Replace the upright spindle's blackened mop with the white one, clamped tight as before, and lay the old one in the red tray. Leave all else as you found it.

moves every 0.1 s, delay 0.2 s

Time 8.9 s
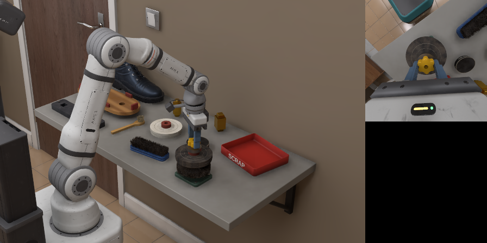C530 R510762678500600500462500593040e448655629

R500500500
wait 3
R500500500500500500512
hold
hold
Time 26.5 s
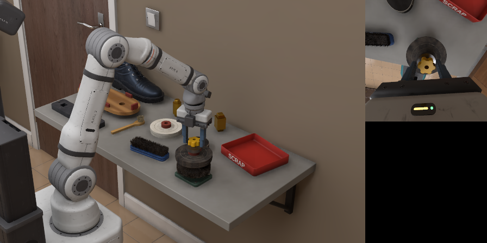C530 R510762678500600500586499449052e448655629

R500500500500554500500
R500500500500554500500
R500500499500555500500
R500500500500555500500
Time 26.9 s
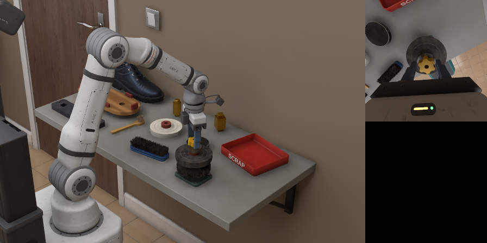C530 R510762678500600500523500403052e448655629

R500500501500554499500
R500499500500554499500
R500499499501555500500
R500500500501555500500
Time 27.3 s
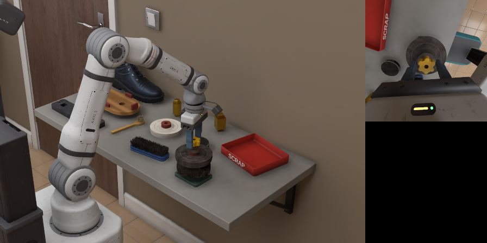C530 R510762678500600499446500416052e448655629

R500500500500555500500
R499500500500554500500
R500500500500544500500
R500500500500524500500
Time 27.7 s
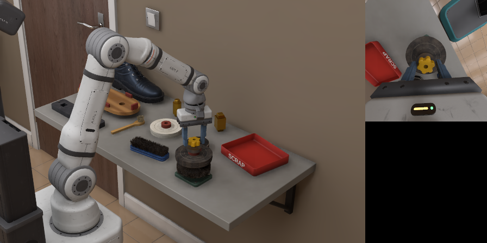C530 R510762678500600500402500481052e448655629

hold
hold
R500500500500499500481
hold
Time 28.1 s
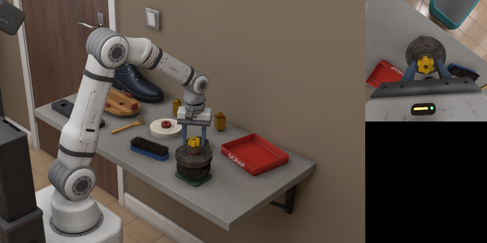C530 R510762678500600500401500512052e448655629

hold
hold
R499499500
hold
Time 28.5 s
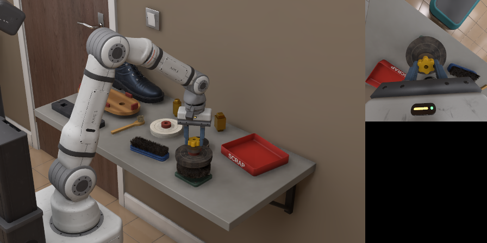C530 R510762678500600500401500511040e448655629

R499499500500490500500
R499499500500469500490
R499499500500452500500
R499499500500446500500
R499499500500446500500
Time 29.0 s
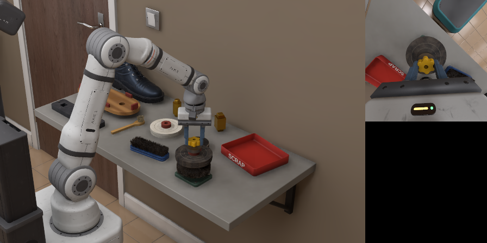C530 R510762678500600500400500491040e448655629

R499499500500445500500
R499499500500445500500
R499498500500445500500
R500498500500445500500
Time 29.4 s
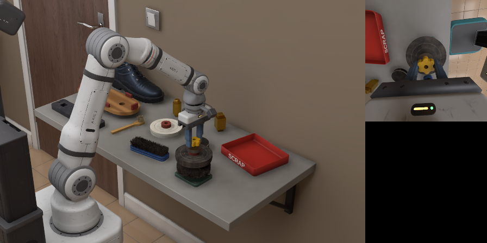C530 R510762678500600500437500423040e448655629

R500498500500446500500
R500498500500446500500
R500498501500445500500
R500498501500445500500
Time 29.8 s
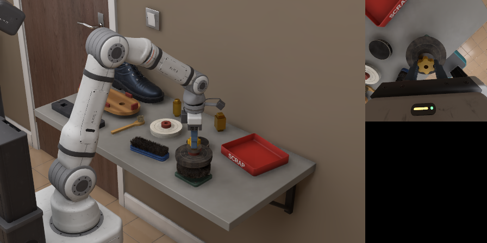C530 R510762678500600500512500401040e448655628

R500498501500445500500
R499498501499445500500
R499498501499445500500
R499498501499446500500
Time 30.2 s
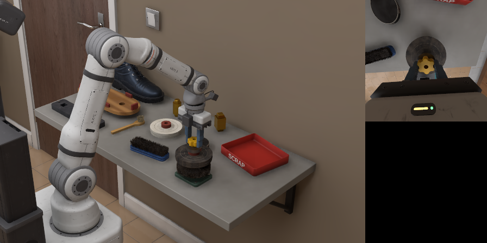C530 R510762678500600500580500440040e448655628

R499498501499446500500
R499498501500445500500
R499497501500445500500
R499497501500445500500
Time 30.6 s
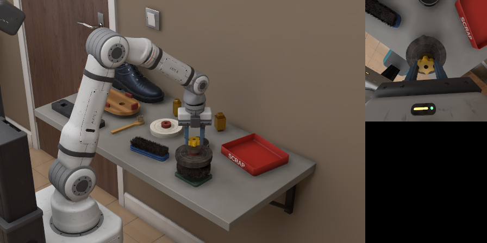C530 R510762678500600500599500515040e448655628

R499497501500445500500
R499497501500445500500
R499497501500445500500
R499497501500445500500
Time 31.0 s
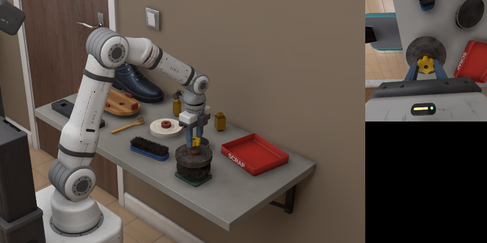C530 R510761678500600500557500582040e448655628

R499497501500445500500
R499497500500456500500
R499497500500477500500
R499497500500493500500
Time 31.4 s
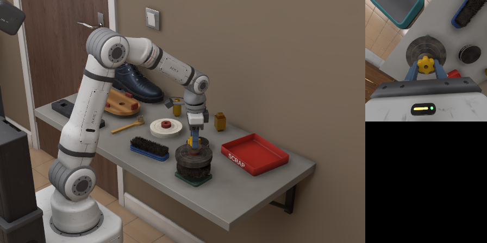C530 R510761678500600500480500598040e448655629

hold
hold
R499499500
hold
hold
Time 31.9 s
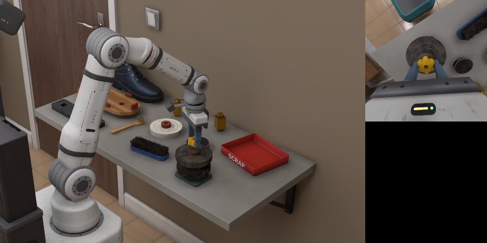C530 R510761678500600500460500592040e448655628

hold
R500500500
hold
hold
hold
R500500500500500500512
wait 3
R499499500500504500500
R499498500500522500500
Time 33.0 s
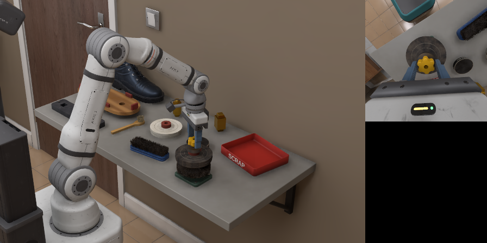C530 R510761678500600500460500592052e448655629

R499498500500543500500
R499498500500553500500
R500499500500554500500
R500500500500554500500
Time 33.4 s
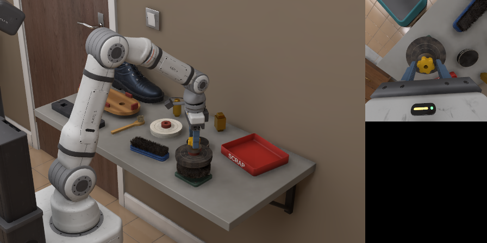C530 R510761678500600500491500600052e447655628

R500500500500555500500
R500500500500555500500
R500500500500555500500
R500500500500555500500
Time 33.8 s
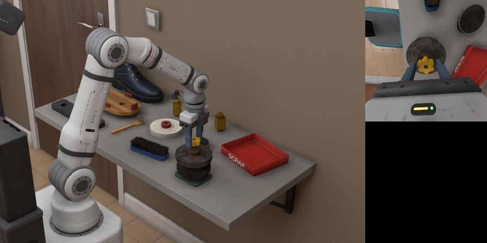C530 R510761678500600500565500576052e447655628

R500500500500554500500
R500500500500554500500
R500500500500555500500
R500500500500555500500
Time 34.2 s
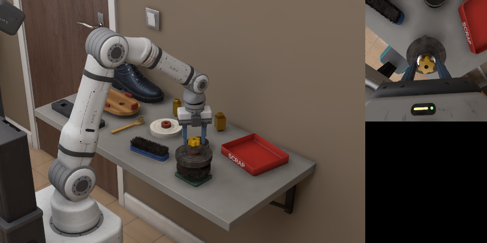C530 R510761678500600500600500505052e447655628

R500500500500554500500
R500500500500554500500
R500500500500555500500
R499500500500555500500
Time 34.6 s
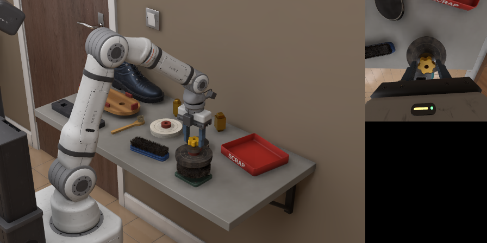C530 R510761678500600500573500432052e447655628

R500500499500555500500
R500500499500555500500
R500500500500555500500
R500500500500554500500
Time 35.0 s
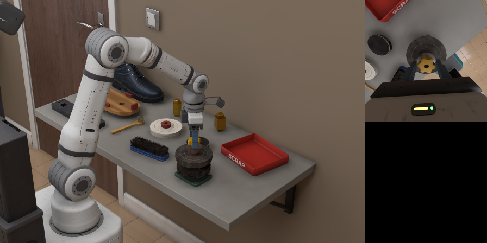C530 R510761678500600500501500400052e447655628

R500500500500554500500
R500500500500555499500
R500500500500555499500
R500500500500554500500
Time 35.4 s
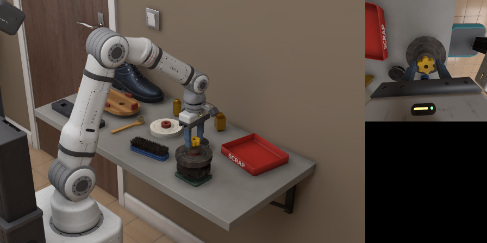C530 R510761678500600500429500430052e448655629

R500500500501551500500
R500500500500532500500
R499499500500512500500
hold
